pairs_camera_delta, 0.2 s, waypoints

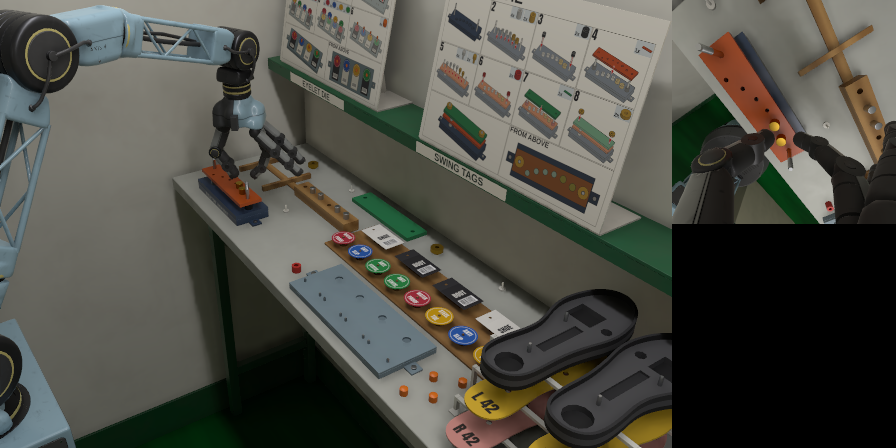R -208 -123 1560, 1 86 51, 100 1 -5, 24, tips 0 -25 175, 30 125 157, 0 23 178, -30 125 157. Base. Camera 783, -1 -86 -51

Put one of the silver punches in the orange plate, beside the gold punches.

position x=+51 y=-1 z=-1 rotation rx=+0.0 ry=+0.0 rz=+0.1 grip=-1 thumb thumb_x=+0 thumb_y=+0 thumb_z=+0 index index_x=+0 index_y=+0 index_z=+0 middle middle_x=+0 middle_y=+0 middle_z=+0 ring ring_x=+0 ring_y=+0 ring_z=+0 | base forward=+0 left=+0 turn_left=+0.0
